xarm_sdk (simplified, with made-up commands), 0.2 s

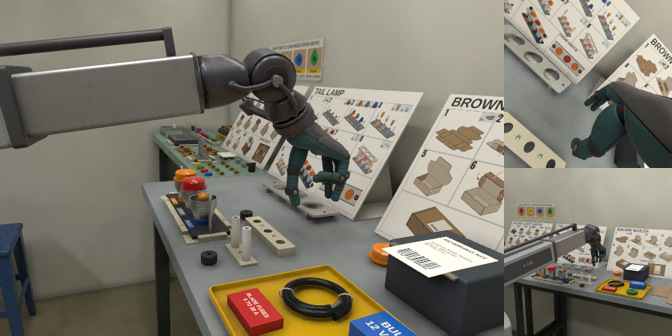R 809 152 89, 1 0 -100, 91 40 1, 63, tips 15 8 122, 24 87 123, 6 86 123, -8 31 78, -18 32 70. Base. Camera 638 -459 282, 10 97 -23, 100 -9 3
arm.set_servo_cartesian([808.6, 152.4, 89.5, 179.4, 0.2, 113.9])
arm.set_gripper_position(575)
arm.move_thumb(14.9, 8.5, 122.0)
arm.move_index(23.9, 86.7, 123.1)
arm.move_middle(6.0, 86.3, 122.8)
arm.move_ring(-8.4, 31.1, 78.1)
arm.move_little(-17.9, 31.8, 70.1)
base.move(0.0, 0.0, 0.0)

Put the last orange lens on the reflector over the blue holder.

arm.set_servo_cartesian([849.2, 124.3, 77.3, 179.4, 0.3, 118.9])
arm.set_gripper_position(577)
arm.move_thumb(15.0, 8.9, 122.1)
arm.move_index(23.9, 86.8, 123.0)
arm.move_middle(6.0, 86.5, 122.9)
arm.move_ring(-8.4, 31.3, 77.0)
arm.move_little(-17.3, 32.5, 70.1)
base.move(-0.2, 0.1, 0.0)
